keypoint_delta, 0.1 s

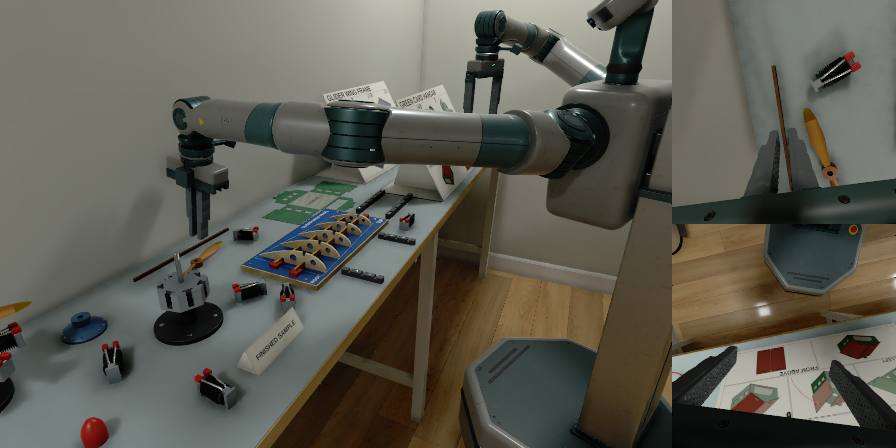R 437 245 1346, 0 100 0, -75 0 -66, 128. L -314 394 875, -15 98 8, 87 17 -47, 12. Base. Camera 433, -1 40 92, 100 2 0

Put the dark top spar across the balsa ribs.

R500500500499500500499500500 L497519503 B500500500
